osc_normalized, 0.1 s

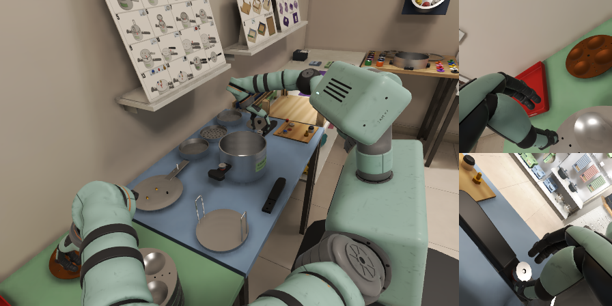R 517 -413 127, 1 1 -100, -100 -6 -1, 37, tips 12 14 104, 19 64 105, 5 64 105. L 539 388 216, 0 0 -100, -91 -42 0, 44, tips 12 -11 105, 17 -67 105, 3 -68 105. Base. Camera 115 512 685, 43 -71 -56, -87 -49 -5

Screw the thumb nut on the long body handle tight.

[0.000, 0.000, 0.000, 0.002, 0.012, 0.325, 0.08, 0.000, 0.000, 0.000, 0.000, 0.000, 0.000, 0.000, 0.000, 0.000, 0.000, 0.000, 0.000, 0.000, 0.000, 0.000, -0.09, 0.000, 0.000, 0.000, 0.000, 0.000, 0.000, 0.000, 0.000, 0.000, 0.000, 0.000, 0.000]
